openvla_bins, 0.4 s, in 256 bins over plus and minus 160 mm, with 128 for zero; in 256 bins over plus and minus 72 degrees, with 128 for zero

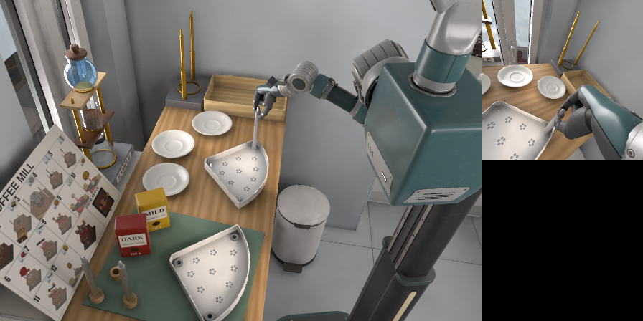R 59 -156 1371, -29 78 56, -54 -61 58, 3, tips 16 33 124, 17 58 125, 6 45 63, -10 43 56, -22 42 51. Base. Camera 993, 5 -73 -69

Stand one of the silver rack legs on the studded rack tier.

127 131 127 123 187 184 0 128 128 128 128 128 128 128 128 128 128 128 128 128 128 128 128 128 128
